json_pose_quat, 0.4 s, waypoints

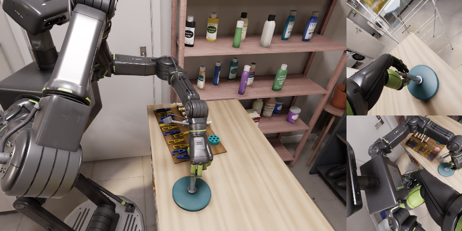R 172 -91 528, -82 1 -57, 42 68 -60, 49, tips 15 15 124, 21 79 125, 4 79 125, -12 80 122, -27 82 110. L 506 -70 137, 2 0 -100, -23 97 0, 13, tips 16 -31 124, 24 -60 125, 6 -59 125, -10 -42 56, -22 -41 51. Base. Camera 488 -596 759, -9 80 -59, 99 13 2
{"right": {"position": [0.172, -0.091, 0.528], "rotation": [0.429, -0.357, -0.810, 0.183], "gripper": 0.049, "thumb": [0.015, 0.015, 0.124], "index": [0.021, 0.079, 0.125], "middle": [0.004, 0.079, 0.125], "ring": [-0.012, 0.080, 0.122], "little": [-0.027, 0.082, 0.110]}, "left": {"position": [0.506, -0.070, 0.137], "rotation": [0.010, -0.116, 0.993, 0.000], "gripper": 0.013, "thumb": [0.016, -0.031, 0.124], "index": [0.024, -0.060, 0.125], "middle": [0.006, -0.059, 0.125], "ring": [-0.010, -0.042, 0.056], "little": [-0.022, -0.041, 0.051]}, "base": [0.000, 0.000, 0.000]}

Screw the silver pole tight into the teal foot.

{"right": {"position": [0.172, -0.092, 0.528], "gripper": 0.050, "index": [0.021, 0.080, 0.125], "ring": [-0.012, 0.079, 0.122]}, "left": {"position": [0.506, -0.071, 0.137], "rotation": [0.008, 0.214, 0.977, -0.001], "gripper": 0.000, "thumb": [0.015, -0.047, 0.119], "index": [0.023, -0.054, 0.123], "middle": [0.006, -0.052, 0.123], "ring": [-0.011, -0.043, 0.056], "little": [-0.021, -0.041, 0.052]}}
